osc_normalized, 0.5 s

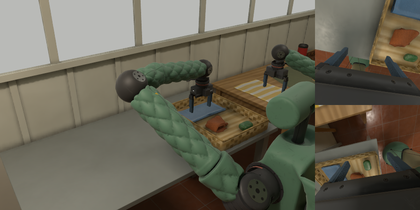R 498 -529 233, 0 1 -100, -100 2 0, 110. L 602 -54 222, 0 2 -100, -3 -100 -2, 110. Base. Camera -366 925 932, 72 -53 -46, -60 -80 -2

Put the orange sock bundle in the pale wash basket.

[0.001, -0.006, -0.004, 0.000, 0.000, 0.000, -1.00, -0.021, 0.083, 0.037, -0.026, -0.006, 0.000, -1.00, 0.000, 0.000, 0.000]
